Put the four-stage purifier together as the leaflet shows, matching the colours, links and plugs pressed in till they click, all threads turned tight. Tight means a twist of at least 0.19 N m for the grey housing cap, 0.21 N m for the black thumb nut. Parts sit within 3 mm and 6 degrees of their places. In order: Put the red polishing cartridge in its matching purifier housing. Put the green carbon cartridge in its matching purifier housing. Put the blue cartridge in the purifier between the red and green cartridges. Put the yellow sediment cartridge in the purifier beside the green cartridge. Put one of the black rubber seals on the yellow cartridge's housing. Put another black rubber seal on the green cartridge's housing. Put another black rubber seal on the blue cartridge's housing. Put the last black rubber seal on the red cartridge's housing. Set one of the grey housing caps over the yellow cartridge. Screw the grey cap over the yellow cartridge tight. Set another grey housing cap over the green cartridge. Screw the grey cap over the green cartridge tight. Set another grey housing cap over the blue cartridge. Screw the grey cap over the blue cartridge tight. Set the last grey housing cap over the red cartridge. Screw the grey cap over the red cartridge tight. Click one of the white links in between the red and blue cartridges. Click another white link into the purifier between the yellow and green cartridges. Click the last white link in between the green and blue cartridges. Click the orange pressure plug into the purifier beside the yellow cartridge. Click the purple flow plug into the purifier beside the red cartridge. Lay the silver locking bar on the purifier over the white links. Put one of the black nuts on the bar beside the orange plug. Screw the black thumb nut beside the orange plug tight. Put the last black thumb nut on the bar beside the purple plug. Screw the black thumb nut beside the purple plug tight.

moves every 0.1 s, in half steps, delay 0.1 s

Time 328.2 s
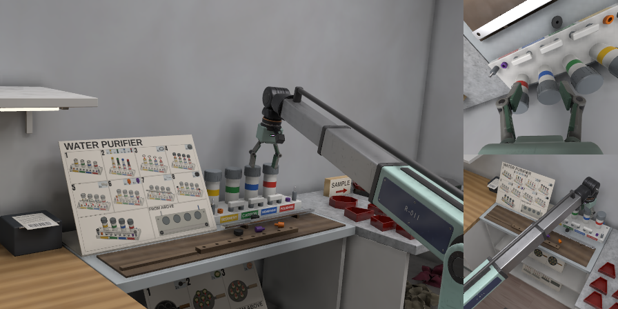C510 R534583693492599510402494480069e548533665

R539494606478584490500
R529498578484564491500
R521502553490544493497
R512502527495524496500
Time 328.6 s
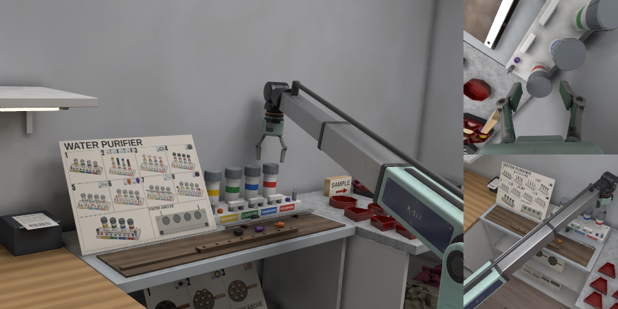C510 R540582708499600501402499522069e548531684

hold
hold
R499500502
hold
hold
